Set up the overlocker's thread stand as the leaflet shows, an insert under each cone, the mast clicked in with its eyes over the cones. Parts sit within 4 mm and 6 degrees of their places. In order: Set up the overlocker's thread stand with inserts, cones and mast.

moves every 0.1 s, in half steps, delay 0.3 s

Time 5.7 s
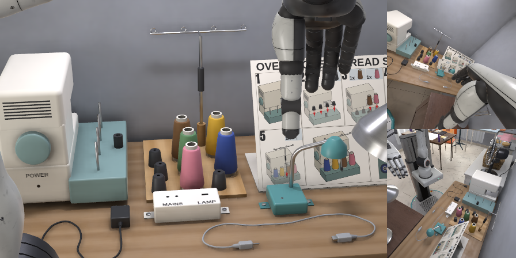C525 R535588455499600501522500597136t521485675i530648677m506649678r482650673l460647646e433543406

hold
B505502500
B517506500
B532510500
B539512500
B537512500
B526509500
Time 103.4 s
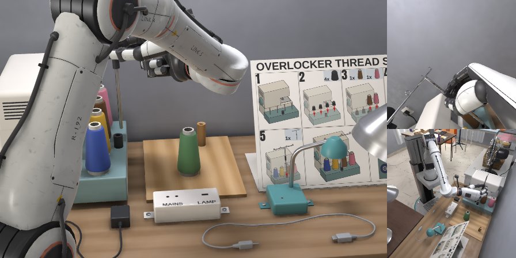C525 R456614590403517519519500598010t522551676i534582678m509583677r486561580l469560572e466556468

hold
R499498496
R497504497501498502500
R497510497
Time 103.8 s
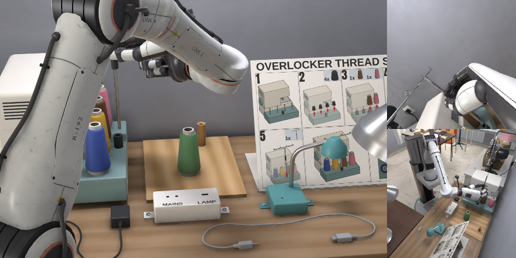C525 R456614590403517518518500598010t522551676i534582678m509583677r486561580l469560572e467557469

R497510497501498502500
R497504497
R499500498501500502500
hold
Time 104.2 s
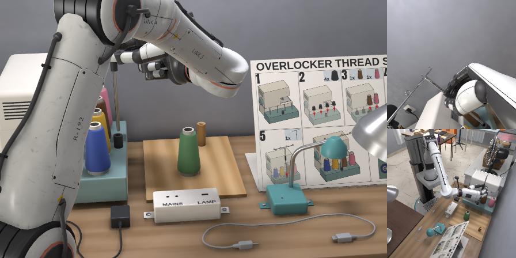C525 R455616590403516517517500599010t522551676i534582678m509583677r486561580l469560572e467557469

hold
hold
R499506498
R501512498
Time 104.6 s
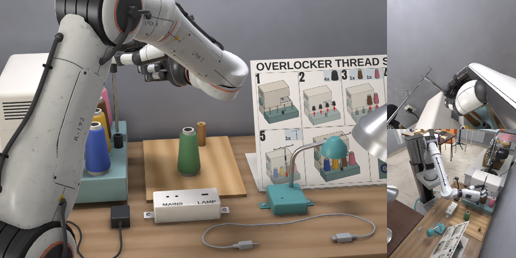C525 R455616590403515517517500599010t522551676i534582678m509583677r486561580l469560572e467558470

R501514498
R499512498
R499512498
R499512498
hold
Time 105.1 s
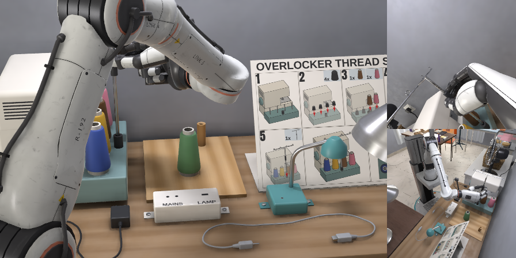C525 R455618590403515517517500599010t522551676i534582678m509583677r486561580l469560572e468559471

hold
R499498498
hold
Rt503521493i498489496m499490496
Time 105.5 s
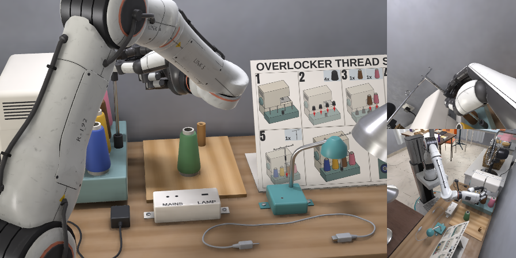C525 R455621590403515517517500599010t522551676i534582678m509583677r486561580l469560572e469560472

R499502498t505532487i497484494m499485493
R499508496t505534486i497483493m499484492
R499512496500502500500t505534486
R499512498i496482493m499484492
R499512498
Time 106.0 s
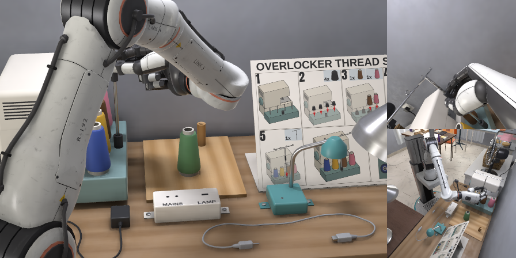C525 R455622590403515517517500599009t522551676i534581677m509582677r486561580l469560572e469560472

R499512498
R501514498
R501514498
R499520496
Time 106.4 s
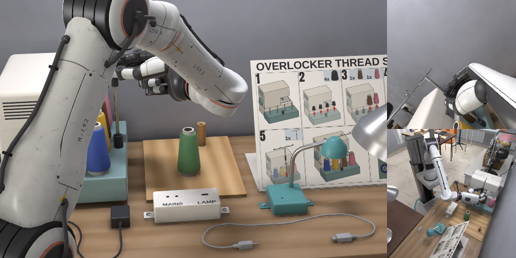C525 R455625590403515518518500598009t522551676i533581677m508582677r486561580l469560572e469560473

R497526497
hold
Rt500533486i497483493
R499516496
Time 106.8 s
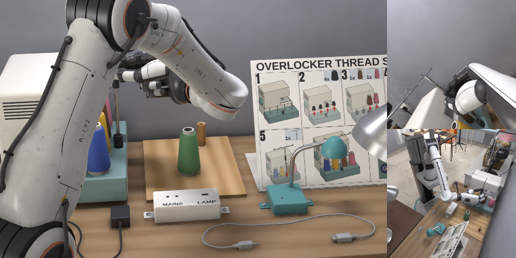C525 R456627590403514518518499598009t525552676i533582678m509583677r486561580l469560572e470561474

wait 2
R499510498
R499502498
R499496498
R499492498
R501492498
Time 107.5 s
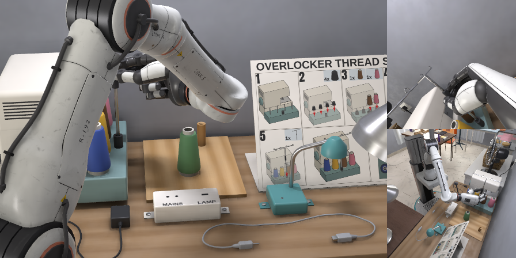C525 R455627590403515518518499598009t527552676i534582678m509583677r486561580l469560572e470562474

R501492498
hold
hold
R501496498t501517494i499491497m500491496
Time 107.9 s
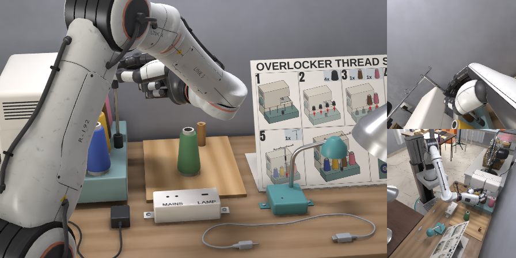C525 R455627590403515517518500598009t525552676i533582678m508583677r486561580l469560572e469561474

R501498498t501500500i501500500m500499500
Rt500499500i500501500m500501500
Rt500499500i499502500m500502500
R501500498t500499500i499502500m500502500
Rt500499500i500502500m500502500
Rt499491500i500508500m500508500r500500504l501497503
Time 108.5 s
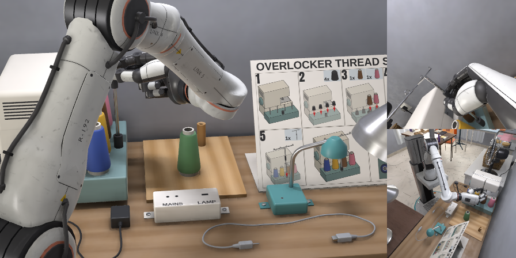C525 R455626590403515518518500598014t525549676i534584678m508585678r486561580l469560572e469561474

R503498497t497484500i500512500m500512500r500499506l500498504
R519492494t497487500r500498505l501497508
R535486490t498494500r500497508l500500505
R544484481r500500505l501499503
R547482469r499501505l501500502
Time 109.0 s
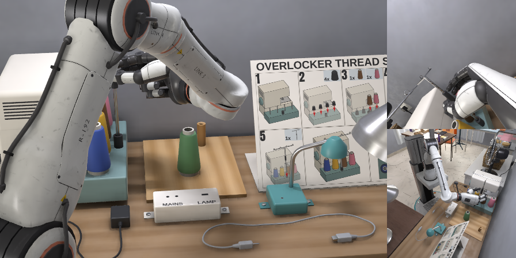C525 R456626589403515518518500598035t523538676i533594678m508595678r486560584l469557576e470561474

R548482452r500500503l501500502
R547484442r500498504l500500502
R540486446r500499502l500500502
R531488457r500499501l500500502
